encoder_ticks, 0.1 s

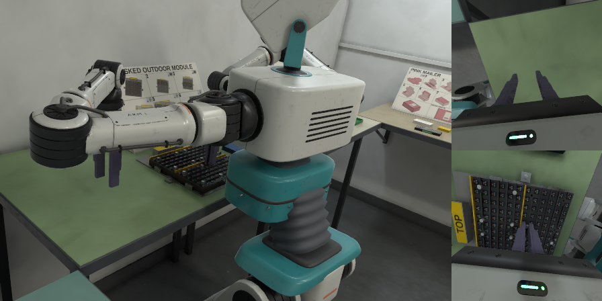R joints 110 15 -112 114 -78 68 -6, 346 -25 41, 0 0 -100, -99 -14 0, 8. L joints 83 90 -74 133 96 -96 -38, 300 360 90, 0 0 -100, 99 14 0, 50. Torso joints 286. Base. Camera -501 755 551, 66 -65 -38, -66 -74 13
3305,2221,774,3345,1165,2820,1985,8,2988,3072,1209,3565,3140,952,1612,50,286,0,0,2048

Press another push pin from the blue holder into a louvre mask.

3305,2225,775,3348,1165,2819,1985,23,2988,3072,1209,3565,3140,952,1613,50,286,0,0,2048
